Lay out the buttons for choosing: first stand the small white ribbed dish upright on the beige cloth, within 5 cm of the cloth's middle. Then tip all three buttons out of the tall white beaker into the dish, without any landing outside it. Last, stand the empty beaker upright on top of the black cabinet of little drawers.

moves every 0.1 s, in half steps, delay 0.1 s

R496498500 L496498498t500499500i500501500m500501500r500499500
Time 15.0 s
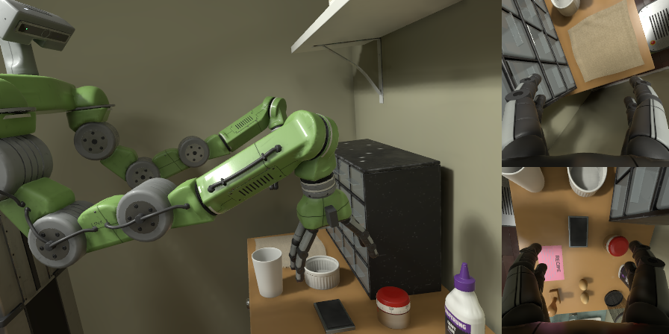C511 R529582401513598518598485513126t518426647i518574647m482574647r482426647e447545396 L526571516514593465410526534126t518574647i518426647m482426647r482574647e446538519

R492498499498494498500t500506500i500494500m500494500r500506500 L494498499502506496500t500495500i500505500m500505500r500495500
R484498500497482492500t500512500i500489500m500489500r500511500 L488498497505516489500i500505500m500505500r500495500
R474496505492466487500t500511500i500489500m500489500r500511500 L479498494508530483500t500495500i500505500m500505500r500495500
R465494510488452481500t500509499i500491499m500491499r500509499 L473498491513542474500t500497500i500504500m500504500r500496500
R461492515483438478500t500505500i500496500m500496500r500504500 L471500489516554468500t500497500i500503500m500503500r500497500
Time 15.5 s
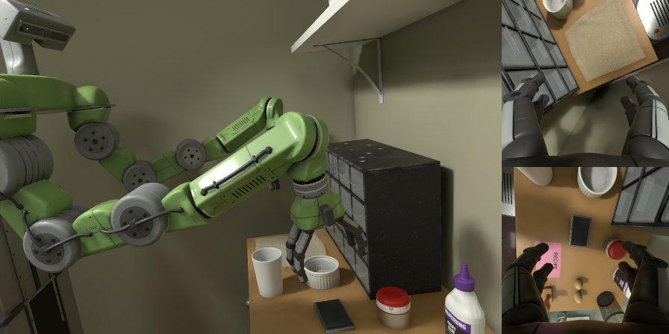C511 R526581402516597516593479529108t518438647i518562647m482562647r482438647e444547397 L524571516517593467418532548120t518568647i518432647m482432647r482568647e443540518

R460492519481428476500t500498500i500499500m500499500r500501500 L469502490522564463500t500499501i500504501m500504501r500496501
R462492523477422475500t500504501i500486501m500486501r500514501 L471502489526568463500t500490502i500517503m500517503r500483503
R463492525475422475500t500498500i500498500m500498500r500502500 L472504487528570462500t500499500i500503500m500503500r500497500
R465490524471422475500t500502500i500497500m500497500r500503500 L472504487530570464500t500492501i500512501m500512501r500488501
R465490524469422476500i500506499m500506499r500494499 L472506485532570466500t500504499i500491498m500491498r500509498
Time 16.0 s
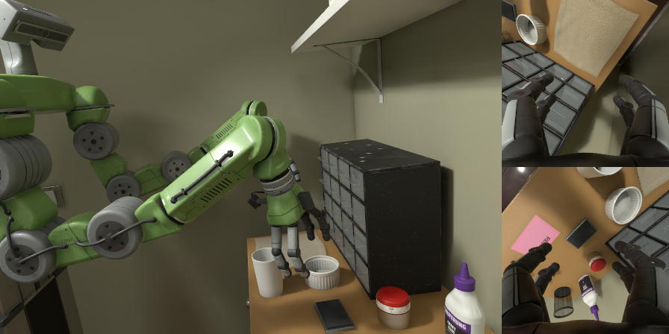C511 R517579407529595512550474582096t518441647i518553647m482553647r482447647e431553400 L517572513530591473470536588103t518562648i518443648m482443648r482557648e432548514

R465490524467424478500 L472506485534568466500
R465492526465424478500 L474508483536568467500t500505498
R467492528461424479500 L474508483539568469500t500502499
R467492528459426479500 L476510483541566469500
R469492528457428479500 L478512483543566471500
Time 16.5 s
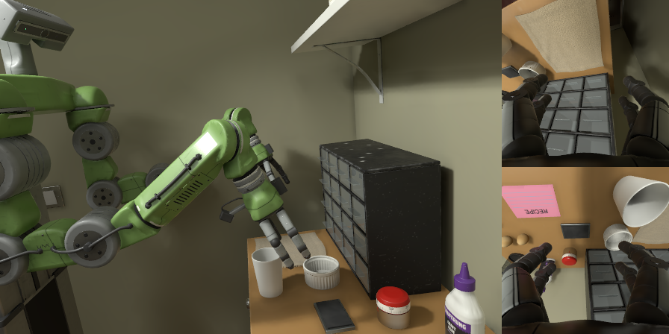C511 R509577413542591507482500598100t518442647i518558647m482558647r482442647e417558404 L511574509542588480535504594114t518565647i518435647m482435647r482565647e420556509

R469494528457428481500e472506505 L481514480545566472500e472552483
R469494530456428483500e480506504 L483514480547564472500e476556485
R469494530451430482500 L485518478547564474500
R467496530449432482500 L487516479549562476500
R465498530448432484500 L487518477552562478500
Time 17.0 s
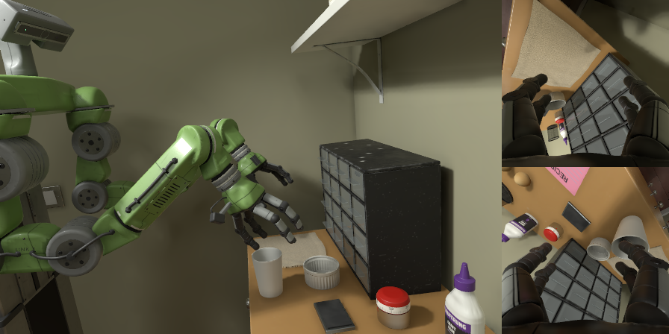C511 R502575421554584502433542561100t518442647i518558647m482558647r482442647e405562406 L508578505554583488574459553114t518565647i518435647m482435647r482565647e410567505

R467496530446432484500 L489518477554560477500
R470498532446434484500 L491520479556558479500
R472500532444438487500 L495520478558558481500
R472502532440438489500 L497520478560558481500
R471504530438440489500 L499520478560556483500
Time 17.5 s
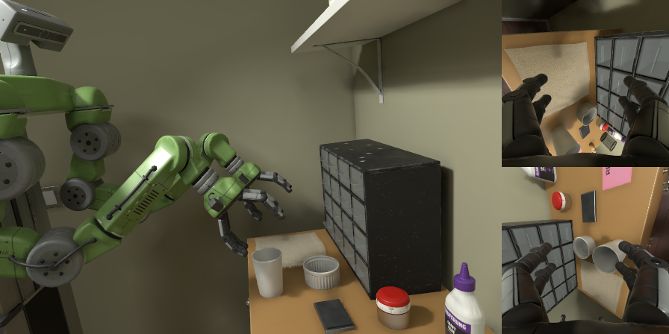C511 R495575429565576497424565490100t518442647i518558647m482558647r482442647e394567406 L506582499565576496575436484114t518565647i518435647m482435647r482565647e400573501

R469508530438442489500 L500520480563554484500
R471510530436444490500 L502518480563552484500
R473514529434444490500 L502520482565550486500
R477520527435448492500 L504520481563548488500
R481526523439452493500 L504518483561544491500
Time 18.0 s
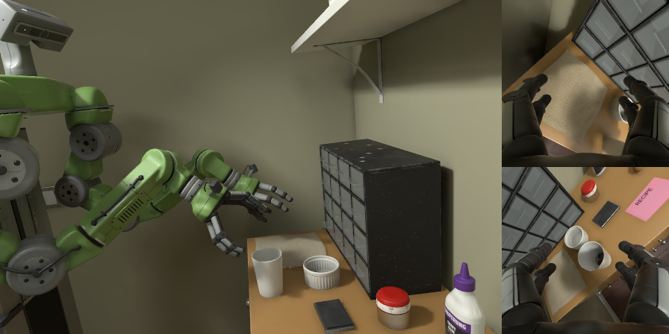C511 R488577436575566492452545424100t518442647i518558647m482558647r482442647e384569403 L507588495574567504545456422114t518565647i518435647m482435647r482565647e392577499

R486526516445460495500 L504516485555538491500
R489524509451466496500 L505514487549530492500
R493522505461474497500 L503508490538524495500
R496516502471480497500 L501508492528518497500
R496510500482488498500 L499504494518512498500
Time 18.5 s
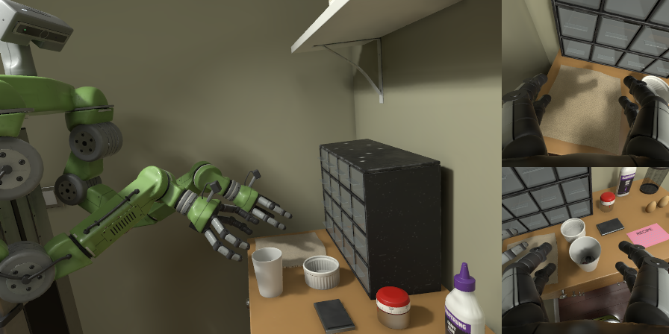C511 R486583439580559489481507402100t518442647i518558647m482558647r482442647e379570399 L509591492579560510517493402114t518565647i518435647m482435647r482565647e388580499

R498504500490494499500 L500504498510506499500
R498502500
R498500500498498500500 L498498500502500500500
hold
hold
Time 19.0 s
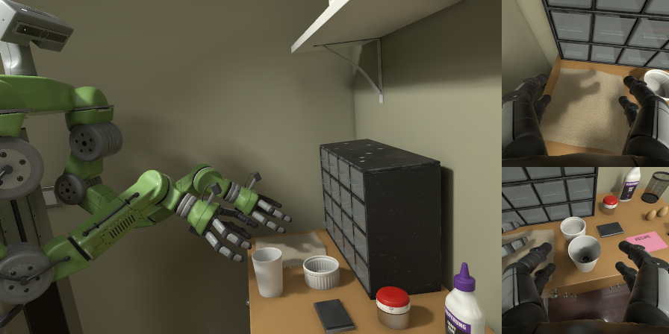C511 R486584439581558489486500401100t518442647i518558647m482558647r482442647e379570399 L509592491580559511513500401114t518565647i518435647m482435647r482565647e388580499

hold
hold
hold
R496498498 L496498500
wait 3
R502516504e504514503 Le500498500
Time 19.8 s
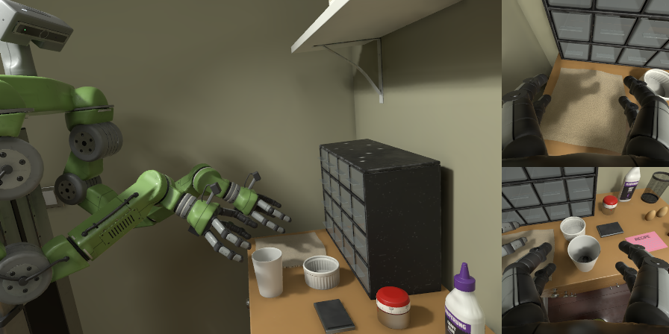C511 R486584439581558489486500401100t518442647i518558647m482558647r482442647e378570399 L509592491580559511513500401114t518565647i518435647m482435647r482565647e388580499

R511534505500502498500
R520556502
R528566497
R530568494
R526560497t500504499i500497500m500497500r500503500
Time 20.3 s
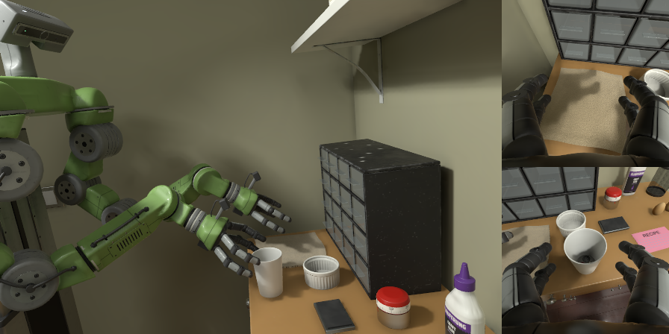C511 R491596439581557488485500401100t518442647i518558647m482558647r482442647e380574400 L509592491580559511513500401114t518565647i518435647m482435647r482565647e387580499

R520548498t500510499i500491500m500491500r500509500
R514534496t500512500i500488500m500488500r500512500
R508524497t500509500i500488500m500488500r500512500
R506516499i500488500m500488500r500512500
R502510500t500503500i500488500m500488500r500512500
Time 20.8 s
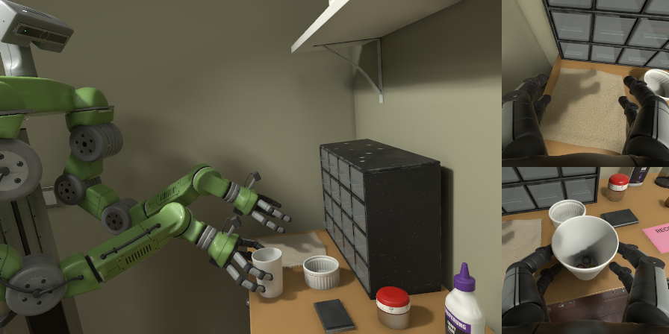C511 R495606439581557488485500401075t518455647i518545646m482545646r482455646e382578402 L509592491580559511513500401114t518565647i518435647m482435647r482565647e387580499

Rt500504500i500495500m500495500r500505500
Rt500507500i500495500m500495500r500505500
Rt500504500i500495500m500495500r500501500
Rt500505500i500499500r500501500
Rt500499500m500495500
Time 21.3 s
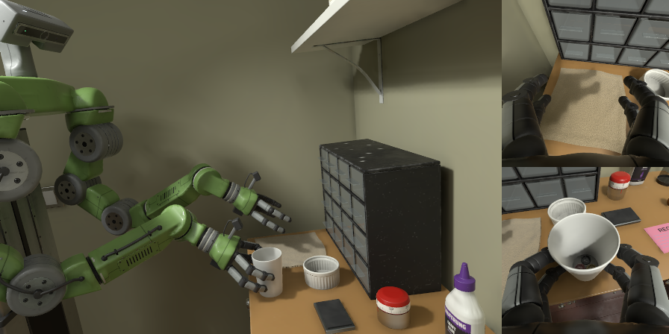C511 R496607439581557488485500401061t518460647i518537647m482535647r482462647e382578402 L509592491580559511513500401114t518565647i518435647m482435647r482565647e387580499

Rt500503500i500496500m500497500r500504500
Rt500506499i500490499m500492499r500510499
Rt500511498i500485497m500487497r500515497
Ri500485497m500486497
Rt500509499
Rr500513498
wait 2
R500486498
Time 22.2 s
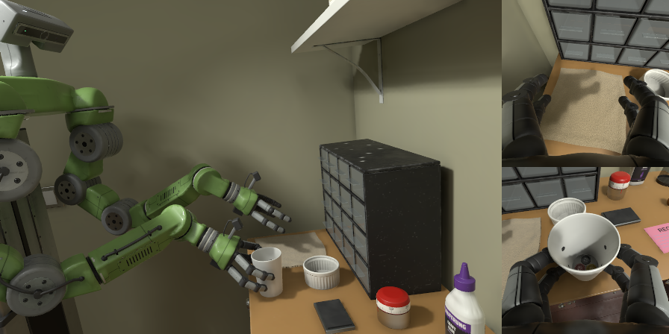C511 R496607439581557488485500401059t518462646i518536646m482534646r482464646e382578402 L509592491580559511513500401114t518565647i518435647m482435647r482565647e387580499

R499472490 L498498496
R500462468502502500500 L501498478500504498500
R501462441500504500500 L507500455500506498500
R503470423500504500500 L514502430500510500500
R504482415500504500500 L516506413500512500500
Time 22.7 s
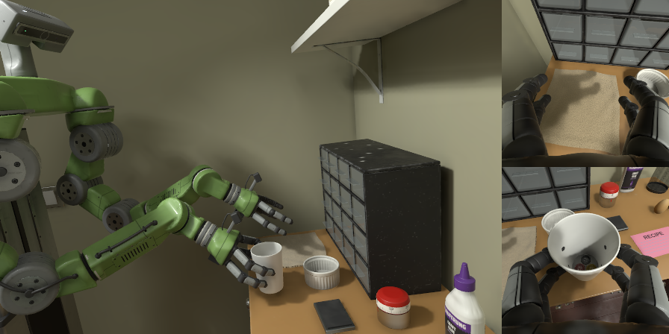C511 R496600431581557487484500401059t518462646i518536646m482534646r482464646e380577401 L510592485581558509511500401114t518565647i518435647m482435647r482565647e388580498

R506490413500504500500 L519506405500514498500
R506494415500506500500 L518506403500514498500
R504496419 L518508403500514498500
R503500427500504500500 L517510407498514498500
R501500441 L514514416498512498500
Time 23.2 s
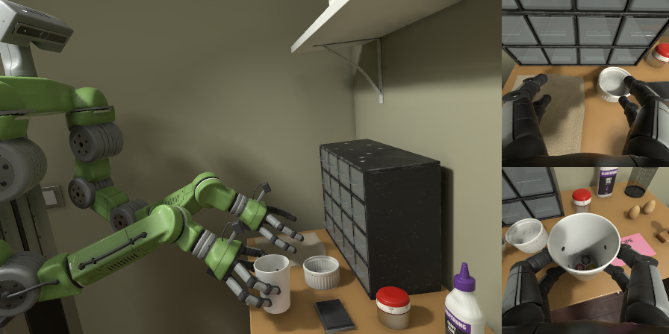C511 R498599409580558485481501402059t518462646i518536646m482534646r482464646e375576400 L516594461582558500499500400114t518565647i518435647m482435647r482565647e397579493

R501500458500504498500 L511514428500512500500
R499498476 L508516447500510500500
R499498492498502500500 L506512463
L502510480498504498500
L501504490
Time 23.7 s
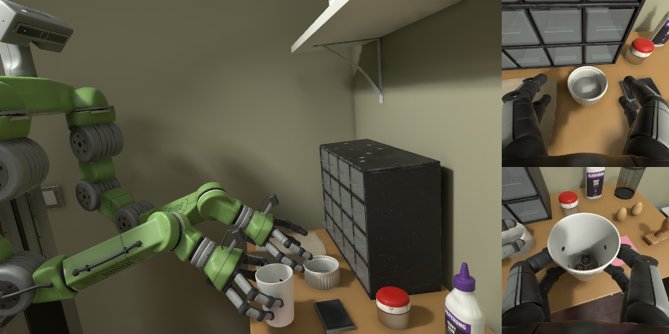C511 R499599401580557483479500402059t518462646i518536646m482534646r482464646e373576401 L519598445582557494492500400114t518565647i518435647m482435647r482565647e403579487

L498502498500502500500
L498498500
hold
hold
L508514501
L520530502
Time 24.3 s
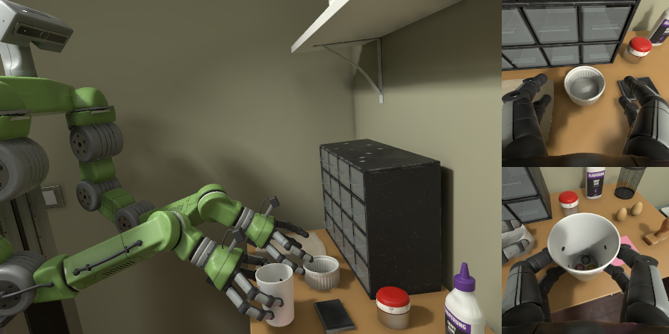C511 R499599401580557483479500402059t518462646i518536646m482534646r482464646e374576401 L519598445582557493491500400114t518565647i518435647m482435647r482565647e403579487

L532544500
L536546498t500496500i500502500m500502500r500498500
L532542498t500491500i500508500m500508500r500492500
L522532499t500488500i500511500m500511500r500489500
L514522500t500491500i500511500m500511500r500489500
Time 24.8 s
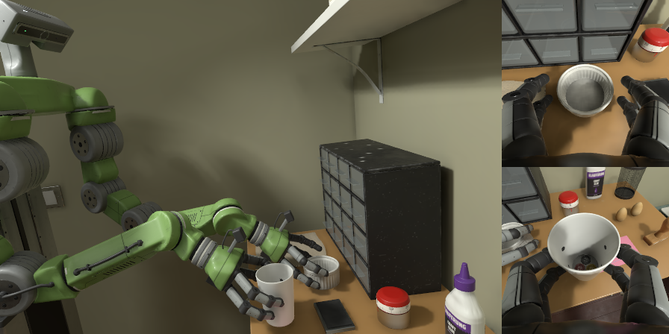C511 R499599401580558483479500402059t518462646i518536646m482534646r482464646e374576401 L528609444581558493491500400103t518559647i518440647m482440647r482560647e408581485

L508516499t500494500i500511500m500511500r500489500
L504506500t500496500i500511500m500511500r500489500
Lt500496500i500504500m500504500r500496500
Lt500494500i500498500m500499500r500501500
Lt500502500i500505500m500505500r500495500
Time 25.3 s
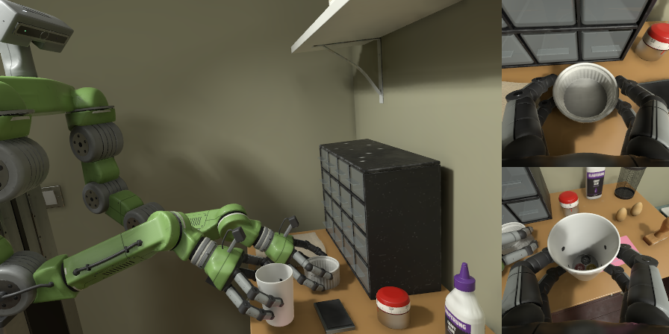C511 R499599401580557483479500402059t518462646i518536646m482534646r482464646e374576401 L530612444582557493491500400083t518550647i518451647m482451647r482549647e410581484

Lt500497500i500515499m500515499r500486499
Lt500491500i500524498m500524498r500478498
Lt500488500r500477498
Lt500488500
Lm500520498
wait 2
L498486502
L497472506
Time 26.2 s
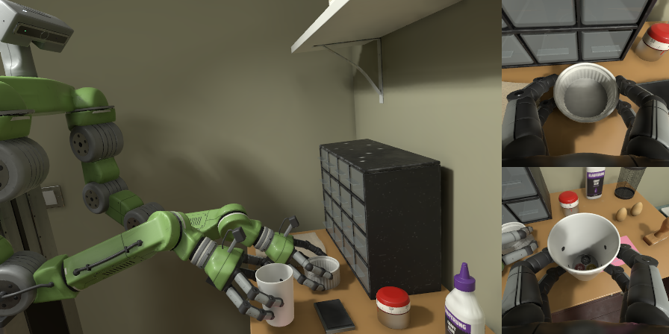C511 R499599401580557483479500402059t518462646i518536646m482534646r482464646e374576401 L530612444581557493491500400080t519550647i518454647m482454647r482548647e410581484

L489452526500496498500
L479444547500492500500
L474448570500490500500
L470462582500490500500
L467478591500488500500
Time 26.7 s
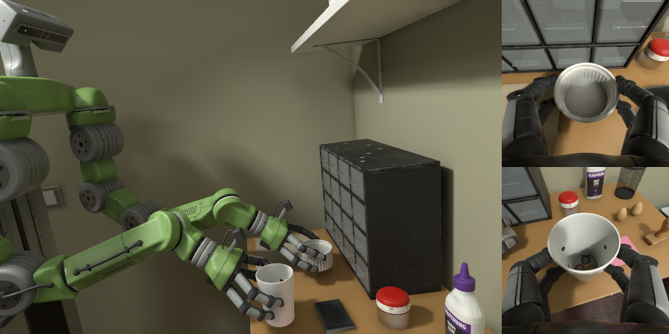C511 R499599401580558483479500402059t518462646i518536646m482534646r482464646e374576401 L527602452582557496495500400080t519550647i518454647m482454647r482548647e407580487

L467486591500488500500
L467494593500488500500
L467502593500490500500
L467512591502490500500
L468522584502488500500
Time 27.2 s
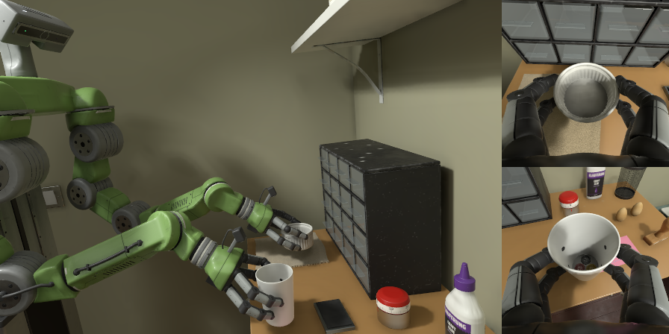C511 R499599401580558483479500402059t518462646i518536646m482534646r482464646e374576401 L519599475582557503504499400080t519550647i518454647m482454647r482548647e396582496

L474534568500490500500
L481542547500492498500
L489538526
L493526511
L497518504500498500500
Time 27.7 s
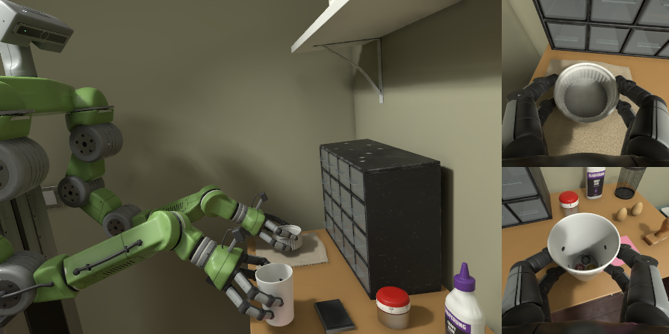C511 R499599401580557483479500402059t518462646i518536646m482534646r482464646e374576401 L513608490582557509511500401080t519550647i518454647m482454647r482548647e387585499

L496514500
hold
hold
hold
L498500500
Lt500491500i500515499m500515499r500482499
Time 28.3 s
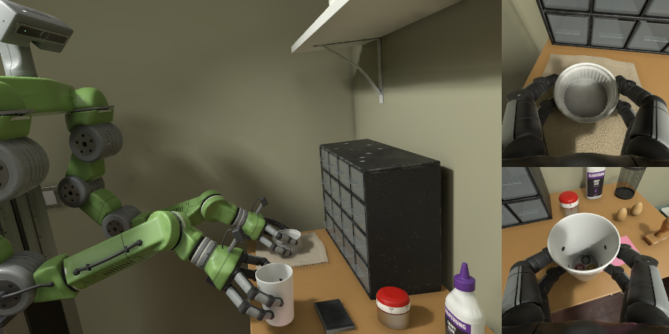C511 R499599401580557483479500402059t518462646i518536646m482534646r482464646e374576401 L513611491582557509512500401080t519550647i518454647m482454647r482548647e387586499

Lt500497500i500505500m500505500r500494500
Lt500501500i500499500m500499500r500501500
Lt500501500i500499500m500499500r500501500
Lt500502500i500499500m500499500r500502500
Lt500502500i500498500m500498500r500502500
Lt500505500i500493500m500493500r500506500
Lt500506500i500491500m500491500r500507500
Lt500504500i500493500
L498498500t500501500
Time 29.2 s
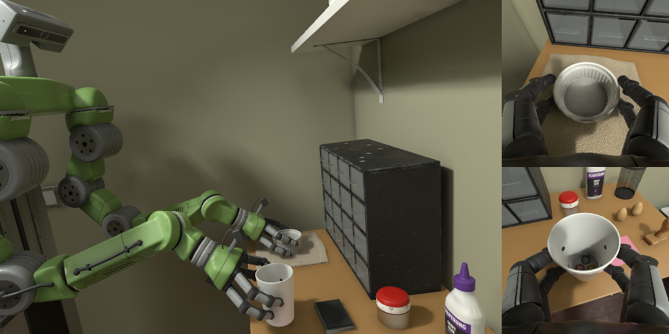C511 R499599401580558483479500402059t518462646i518536646m482534646r482464646e374576401 L513611491582557509512500401095t519557646i518446647m482446647r482555647e387586499

hold
hold
R498498502500498500500 L496494500t500501500i500498500m500499500r500502500
R501492512494494499500e504506500 L490474501500500502500t500507500i500493500m500493500r500507500
R505486524488490499500e512514499 L482448502t500509500i500491500m500491500r500509500
R511480539480484498500e520520500 L474418505500498504500m500492500
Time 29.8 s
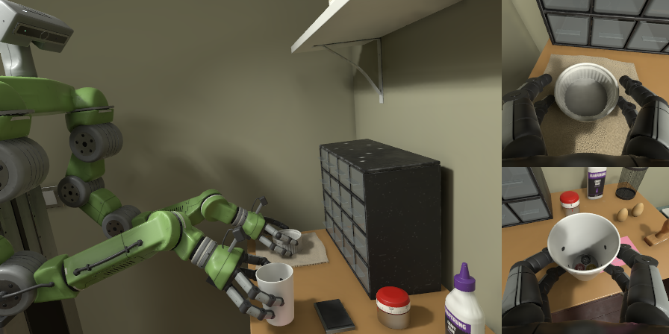C511 R499599402580557483480499402059t518462646i518536646m482534646r482464646e374576401 L512610491581557509512500401103t519560647i518440647m482441647r482560647e386585499

R514478551474480499500e526518501 L471398512499498506500r500504500
R519478556470478500500 L475388523499498506500
R519482558470476500500 L483392540499498506500
R519484560470476500500 L495406561499498508500
R517486560472476499500 L508420582499498508500
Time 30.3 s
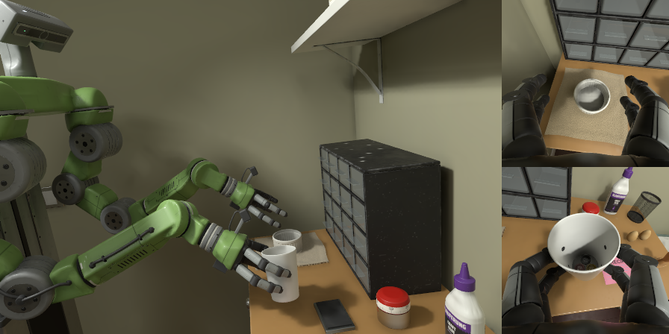C511 R504594414583553484497476403059t518462646i518536646m482534646r482464646e380579401 L507586495579561510513500401117t519567646i518434647m482433647r482567647e387578499

R519486560472478499500 L520446596501498506500e550478514
R519488558472478499500 L527470606501498506500e553486520
R519488560470476500500 L525488604501498506500
R519488560470476500500 L519496594500498504500
R517490558472476499500 L511500575500498504500
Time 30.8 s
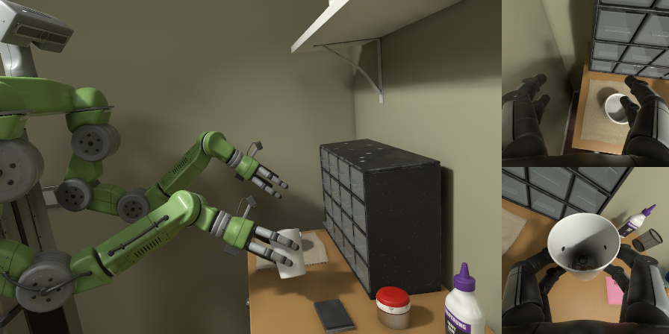C511 R509591430586549488516452414059t518462646i518536646m482534646r482464646e388578404 L512574519575566511514500401117t519567646i518434647m482433647r482567647e399572503

R517490558472476499500 L507500556
R517490558472476499500 L502500530
R519490558472478499500 L497500510500498500500
R519494556472478499500
R519494556470476500500
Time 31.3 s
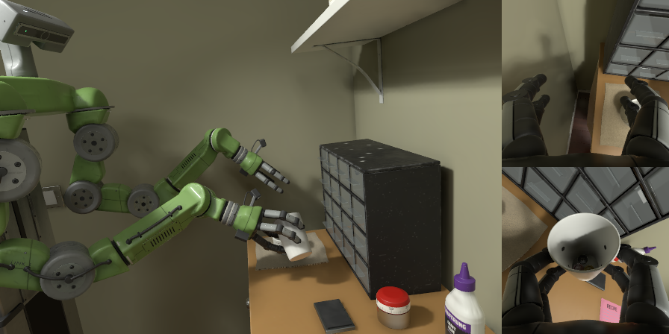C511 R514589446588546493531432434059t518462646i518536646m482534646r482464646e395576410 L513574532573567511515500401117t519567647i518434647m482433647r482567647e403571507

R519496558470476500500
R519498558472476499500
R519502558472476499500
R519506554472476499500e525482525 Le502502500
R514510549474480499500
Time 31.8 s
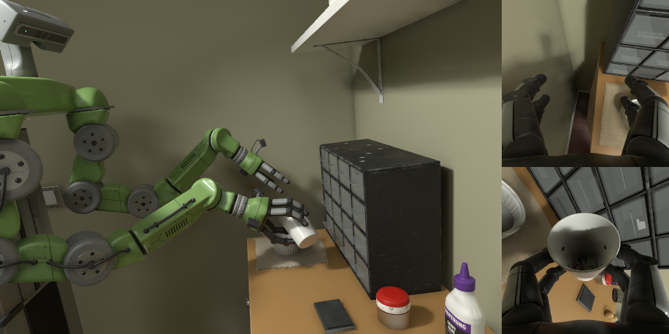C511 R520588461589545499541417462059t518462646i518536646m482534646r482464646e402573417 L513574532573567511515500401117t519567646i518434647m482433647r482567647e403571507

R511512539478482499500
R508510529484486500500
R506506519488490499500
R503504510494494499500
R500504504496496500500
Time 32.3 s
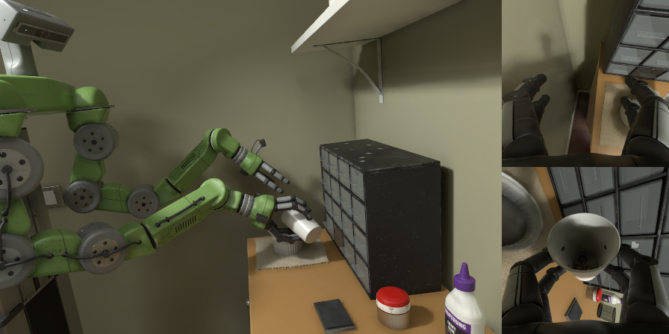C511 R524591471589545503545412484059t518462646i518536646m482534646r482464646e407571421 L513574532573567511515500401117t519567646i518434647m482433647r482567647e403571507

R498498500
hold
hold
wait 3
L500498496
R498496496
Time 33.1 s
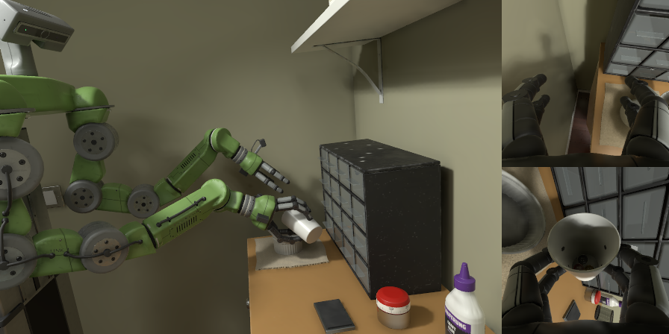C511 R524592472589545504545412486059t518462646i518536646m482534646r482464646e407571421 L513574532573567511515500401117t519567646i518434647m482433647r482567647e403571507

hold
hold
hold
R496500500493500495500
R497500504487500490500
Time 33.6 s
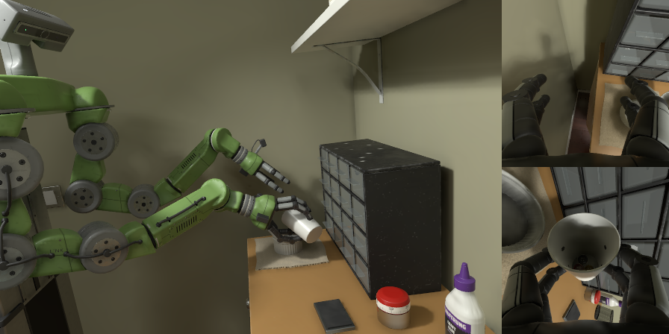C511 R524591471589545504545412486059t518462646i518536646m482534646r482464646e407571421 L514574532573567511515500401117t519567646i518434647m482433647r482567647e403571507

R493500509478500487500
R491498511472500483500
R489500511470500482500
R490498513469500480500
R490496513470500482500
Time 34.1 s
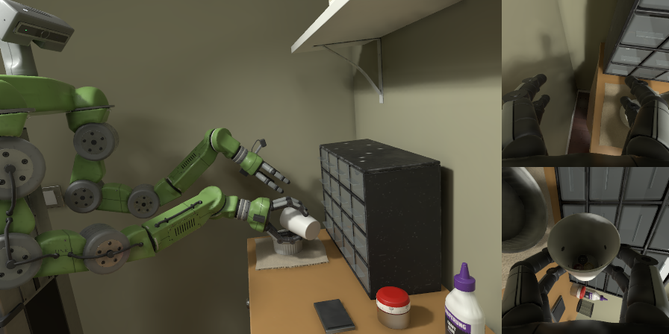C511 R523592474595532496532406506059t518462646i518536646m482534646r482464646e406573424 L514574532573567511515500401117t519567646i518434647m482433647r482567647e403571507

R490496513472500481500
R489496511474500483500
R489496509476500485500
R491496507478500487500
R491496509478500487500
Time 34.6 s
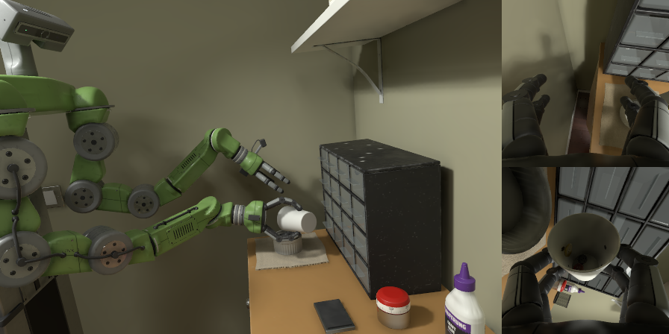C511 R520590477598516490518406529059t518462646i518536646m482534646r482464646e406575427 L514574532573567511515500401117t519567646i518434647m482433647r482567647e403571507

R491496509478500485500
R491496509478500485500
R489496511478500487500
R489496511478500487500
R491496509478500487500
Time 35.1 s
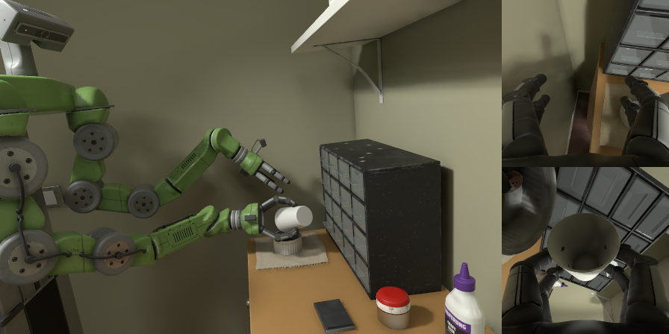C511 R519589480599502488507412547059t518462646i518536646m482534646r482464646e406577429 L514574532573567511515500401117t519567646i518434647m482433647r482567647e403571507

R491498507480500488500
R493498507485500490500
R495498505489500493500
hold
R496498498498500498500
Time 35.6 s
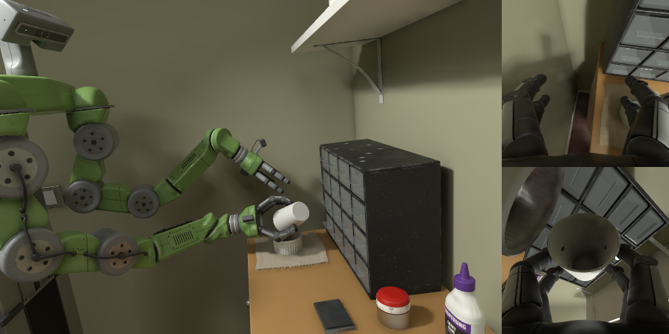C511 R517589482599491489500419559059t518462646i518536646m482534646r482464646e407578431 L514574532573567511515500401117t519567646i518434647m482433647r482567647e403571507

hold
hold
R499484490510502501500
R500470480519504504500
R501452472527506505500
